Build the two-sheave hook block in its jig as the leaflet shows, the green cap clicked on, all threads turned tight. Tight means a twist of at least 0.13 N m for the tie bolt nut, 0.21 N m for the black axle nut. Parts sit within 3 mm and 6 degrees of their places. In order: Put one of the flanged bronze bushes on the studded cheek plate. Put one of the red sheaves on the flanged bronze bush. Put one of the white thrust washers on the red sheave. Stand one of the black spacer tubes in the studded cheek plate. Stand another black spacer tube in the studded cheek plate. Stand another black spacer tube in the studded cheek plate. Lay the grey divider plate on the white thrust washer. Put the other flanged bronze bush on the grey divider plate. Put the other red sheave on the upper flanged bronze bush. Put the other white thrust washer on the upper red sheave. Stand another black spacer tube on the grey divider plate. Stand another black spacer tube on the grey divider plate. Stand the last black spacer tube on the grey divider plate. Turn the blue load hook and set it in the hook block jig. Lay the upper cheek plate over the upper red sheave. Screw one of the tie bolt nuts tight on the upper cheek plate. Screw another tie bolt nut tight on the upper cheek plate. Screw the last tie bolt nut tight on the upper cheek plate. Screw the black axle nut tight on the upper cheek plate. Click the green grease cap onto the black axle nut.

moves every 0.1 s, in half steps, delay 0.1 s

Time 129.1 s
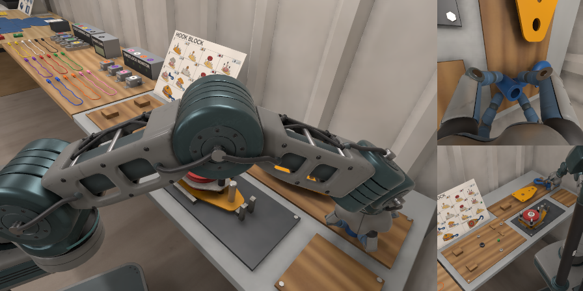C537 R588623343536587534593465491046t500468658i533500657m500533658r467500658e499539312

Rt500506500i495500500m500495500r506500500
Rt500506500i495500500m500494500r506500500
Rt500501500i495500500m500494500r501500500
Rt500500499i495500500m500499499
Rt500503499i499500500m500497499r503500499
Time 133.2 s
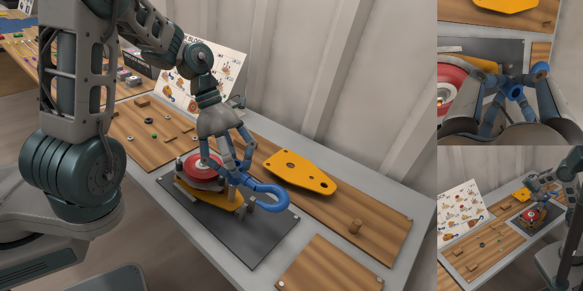C537 R513601364539582459489460409031t500476656i525500657m500526658r474500657e454506349

R496498502494498496500t500525487i463501475m501460473r538501477e498508502
R496504504494496496500
R496510502
R498518504
R498526502
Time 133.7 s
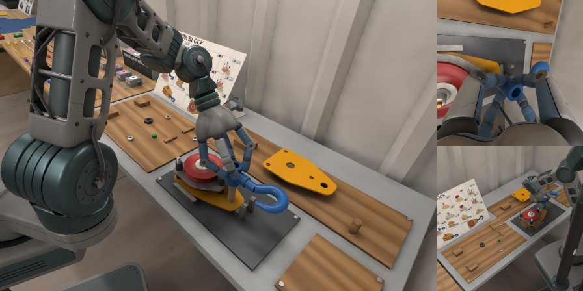C537 R512603365540582459491459409031t500476656i525500657m500526658r474500657e454508350

R498534498
R498538500
R498538500
R498530500
R498520500
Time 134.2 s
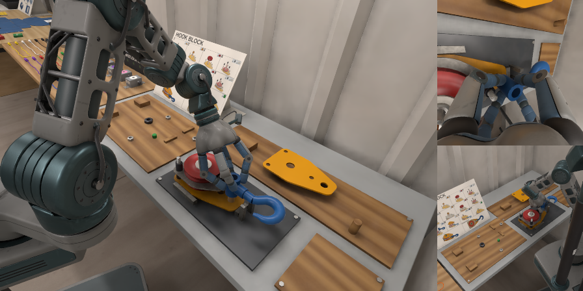C537 R512614365540582459491459409031t500476656i525500657m500526658r474500657e457511354

R498510502i462501475m501460473r538501477
R498506500
hold
Ri462501474m501460473r538501477
hold
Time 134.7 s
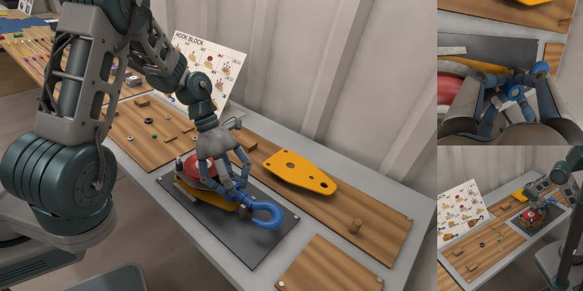C537 R512617365540582459491459409031t500476656i525500657m500526658r474500657e458513356

hold
Ri462501474m501460473r537501477
Ri462501474m501460473r537501477
Ri462501474m501460473r537501477
Ri462501474m501460473r537501477
R498494500i462501474m501460473r537501477
Ri462501474m501460472r537501477
Ri462501474m501460472r537501477
Ri462501474m501460472r537501477
R498498500500500500500t500513495i479501490m501478489r520501491
R498496500t500501500i499500500m500500501r501500500
Rt500498500i502500500m500502500r498500500
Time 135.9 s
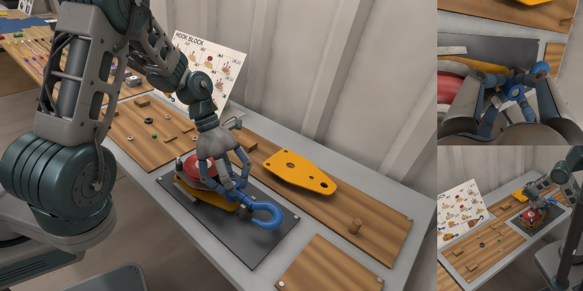C537 R512617365539583460491460409032t500475657i526500658m500526658r474500657e458512355

Rt500496499i504500499m500504499r496500499
R498496500t500495499i505500499m500506498r495500499
R500496500t500494500i505500499
R500480500t500497501i503500500m500503499r498500501
R500452500m500501500
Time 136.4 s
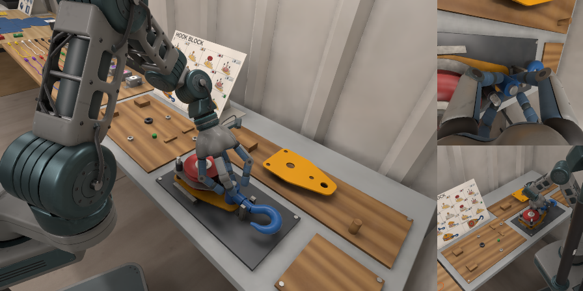C537 R512616364540582459491459409046t500468656i532500657m500533658r468500657e457512355

R504428502502488502500t500500501m500499500
R516416506506466508500
R536424514508440518500
R562442525508414528500
R582466535504396532500
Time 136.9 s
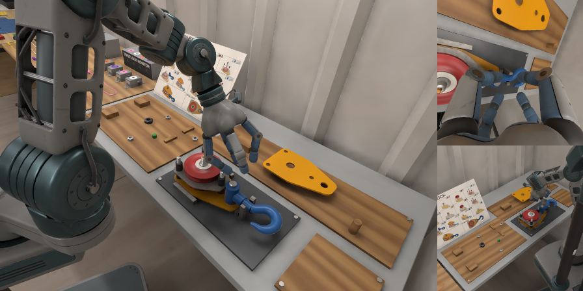C537 R517598367542587476523464410046t500468658i533500657m500533657r468500658e453504341

R591488541502390534500
R595506545496390534500
R595520545488390532500
R593530545482390528500
R591538545476390524500
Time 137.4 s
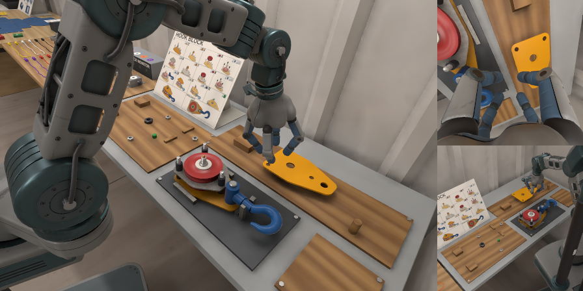C537 R540597379520598503595481476046t500468658i533500657m500533657r468500658e468508337

R585542543474394518500
R575546543472400510500
R565546539474412504500
R552550533480438500500
R540546523486464498500
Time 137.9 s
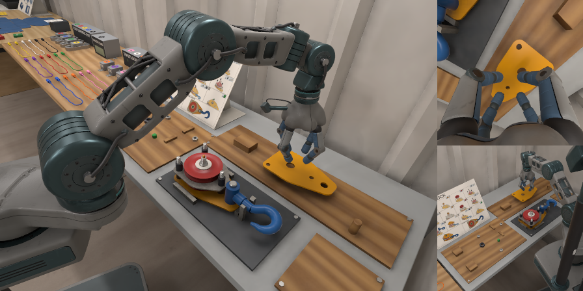C537 R560608389509599492579498561046t500468658i533500657m500533657r468500658e491529360

R520528510492484498500
hold
hold
R500500500500500498500
hold
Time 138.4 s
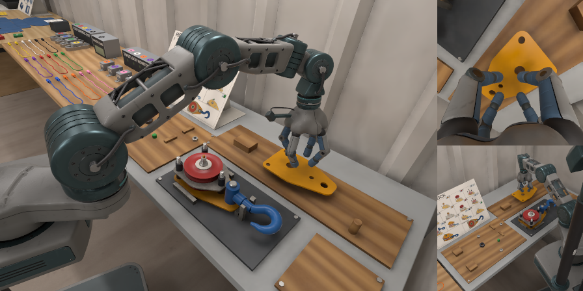C537 R564613391510599489572501569046t500468658i533500657m500533657r468500658e495537368

hold
hold
hold
R502500500
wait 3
Rt500499500i501500501m500501500r498500500
Rt500488504i518500504m500512504r484500503
Rt500470505i544500504m500533506r455500504
